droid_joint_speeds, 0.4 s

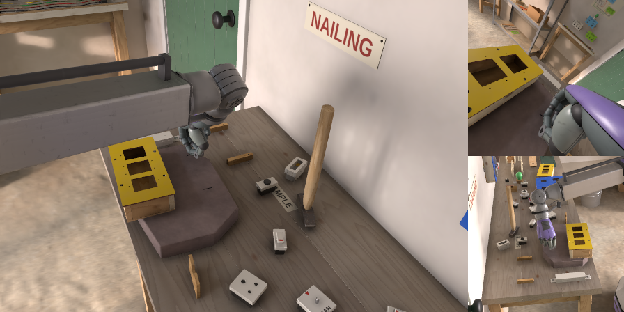R joints -12 83 271 31 -85 -89, 743 238 61, -4 -12 -99, -15 98 -11, 0, tips 17 43 103, 20 52 102, 5 45 97, -8 29 64, -17 31 57. Torso joints 678. Base. Camera 502 -407 601, 37 69 -62, 89 -45 3

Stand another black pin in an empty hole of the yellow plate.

[0.00, 0.12, -0.071, 0.00, 0.22, 0.51, 1.00, 0.000, 0.000, 0.000, 0.000, 0.000, 0.000, 0.000, 0.000, 0.000, 0.000, 0.000, 0.000, 0.000, 0.000, 0.000, 0.000, 0.000, 0.000, 0.000]
